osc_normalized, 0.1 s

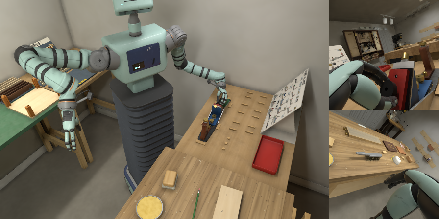R 396 -465 421, 0 0 -100, 87 -50 0, 81, tips 13 -10 103, 18 89 104, 3 90 105. L 214 433 77, 37 -60 -71, -88 0 -47, 25, tips 13 -20 104, 20 -59 105, 6 -58 105. Base. Camera 1144 -491 1081, -68 37 -63, 52 86 -5

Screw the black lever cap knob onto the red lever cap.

[0.000, 0.000, 0.000, 0.000, 0.000, 0.000, -1.00, 0.000, 0.000, 0.000, 0.000, 0.000, 0.000, 0.000, 0.000, 0.000, 0.000, 0.000, -0.004, -0.053, 0.103, 0.113, 0.37, -0.001, 0.017, 0.003, -0.001, -0.013, 0.003, 0.000, -0.009, 0.003, 0.000, 0.000, 0.000]
